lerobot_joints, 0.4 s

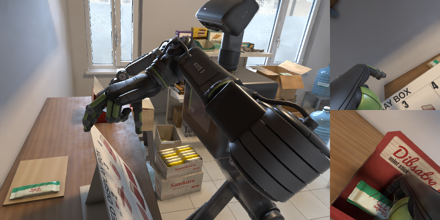R joints 43 101 -74 95 101 -23 -7, 367 -578 29, -1 0 -100, 100 -7 -1, 32, tips 16 15 124, 15 79 125, 6 45 63, -10 43 56, -22 42 51. L joints 117 51 -78 138 74 -99 86, 391 157 331, 25 2 -97, -97 -5 -25, 96, tips 16 12 123, 23 -101 126, 6 -106 126, -10 -40 66, -21 -39 59. Torso joints 440. Base. Camera 442 634 597, -30 -86 -42, -95 30 7
{"right_j1.pos": 42.7, "right_j2.pos": 101.3, "right_j3.pos": -73.7, "right_j4.pos": 94.8, "right_j5.pos": 101.4, "right_j6.pos": -22.7, "right_j7.pos": -6.5, "right_grip.pos": 33, "right_thumb_x.pos": 16.2, "right_thumb_y.pos": 14.8, "right_thumb_z.pos": 124.4, "right_index_x.pos": 15.2, "right_index_y.pos": 78.6, "right_index_z.pos": 125.1, "right_middle_x.pos": 6.4, "right_middle_y.pos": 44.5, "right_middle_z.pos": 63.0, "right_ring_x.pos": -10.1, "right_ring_y.pos": 42.9, "right_ring_z.pos": 56.1, "right_little_x.pos": -22.0, "right_little_y.pos": 41.6, "right_little_z.pos": 51.4, "left_j1.pos": 117.0, "left_j2.pos": 50.8, "left_j3.pos": -78.0, "left_j4.pos": 137.6, "left_j5.pos": 73.9, "left_j6.pos": -98.9, "left_j7.pos": 86.0, "left_grip.pos": 100, "left_thumb_x.pos": 15.6, "left_thumb_y.pos": 12.1, "left_thumb_z.pos": 123.1, "left_index_x.pos": 23.1, "left_index_y.pos": -101.2, "left_index_z.pos": 125.7, "left_middle_x.pos": 6.4, "left_middle_y.pos": -106.3, "left_middle_z.pos": 125.7, "left_ring_x.pos": -9.5, "left_ring_y.pos": -39.8, "left_ring_z.pos": 65.6, "left_little_x.pos": -20.9, "left_little_y.pos": -39.3, "left_little_z.pos": 59.2, "t1.pos": 439.9, "forward.pos": 0.0, "left.pos": 0.0, "turn_left.pos": 0.0}

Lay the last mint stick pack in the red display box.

{"right_j1.pos": 42.7, "right_j2.pos": 101.3, "right_j3.pos": -73.6, "right_j4.pos": 94.7, "right_j5.pos": 101.4, "right_j6.pos": -22.9, "right_j7.pos": -6.6, "right_grip.pos": 39, "right_thumb_x.pos": 15.7, "right_thumb_y.pos": 11.1, "right_thumb_z.pos": 124.4, "right_index_x.pos": 15.2, "right_index_y.pos": 83.0, "right_index_z.pos": 125.1, "right_middle_x.pos": 6.4, "right_middle_y.pos": 43.8, "right_middle_z.pos": 73.2, "right_ring_x.pos": -10.0, "right_ring_y.pos": 41.0, "right_ring_z.pos": 63.3, "right_little_x.pos": -20.9, "right_little_y.pos": 37.8, "right_little_z.pos": 57.2, "left_j1.pos": 117.0, "left_j2.pos": 50.9, "left_j3.pos": -78.0, "left_j4.pos": 137.6, "left_j5.pos": 73.9, "left_j6.pos": -98.8, "left_j7.pos": 86.0, "left_grip.pos": 100, "left_thumb_x.pos": 15.6, "left_thumb_y.pos": 11.4, "left_thumb_z.pos": 123.8, "left_index_x.pos": 23.5, "left_index_y.pos": -105.4, "left_index_z.pos": 124.0, "left_middle_x.pos": 6.5, "left_middle_y.pos": -106.5, "left_middle_z.pos": 125.6, "left_ring_x.pos": -9.6, "left_ring_y.pos": -40.3, "left_ring_z.pos": 65.2, "left_little_x.pos": -21.0, "left_little_y.pos": -39.3, "left_little_z.pos": 58.8, "t1.pos": 440.0, "forward.pos": 0.0, "left.pos": -0.1, "turn_left.pos": 0.0}
